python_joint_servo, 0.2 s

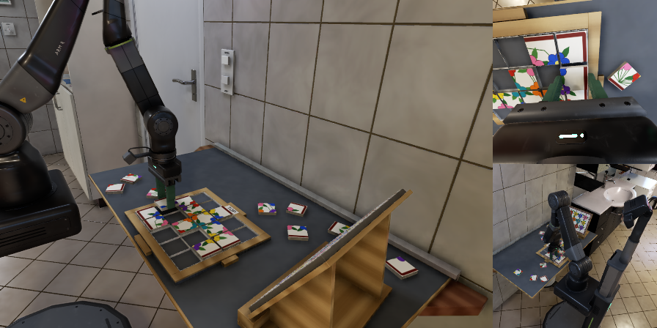R joints 12 44 115 -1 21 -13, 385 -137 53, 0 0 -100, -2 100 0, 51. Torso joints 466. Base. Camera 98 -869 500, 56 72 -40, 80 -60 4
arm.servo_j([0.211, 0.768, 2.005, -0.009, 0.372, -0.221])
arm.gripper.move(0.051)
torso.move(0.466)
base.move(0.000, 0.000, 0.000)

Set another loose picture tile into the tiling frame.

arm.servo_j([0.211, 0.796, 2.004, -0.009, 0.345, -0.220])
arm.gripper.move(0.046)
